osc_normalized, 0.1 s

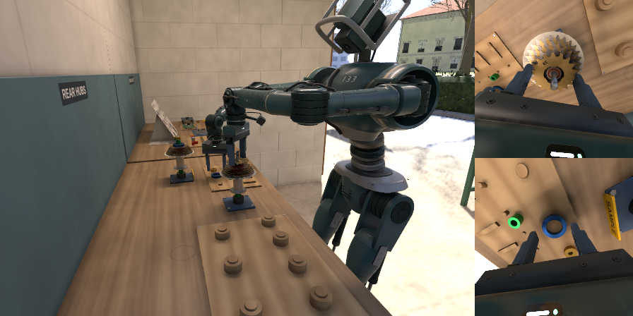R 506 -293 41, 0 0 -100, 96 -26 0, 59. L 473 -19 166, -1 2 -100, 65 76 1, 72. Base. Camera 682 866 453, -22 -93 -30, -97 24 -2

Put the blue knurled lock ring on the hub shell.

[0.000, -0.002, -0.015, 0.000, -0.007, 0.000, -0.06, 0.000, -0.002, -0.009, 0.010, 0.010, 0.000, -0.13, 0.000, 0.000, 0.000]
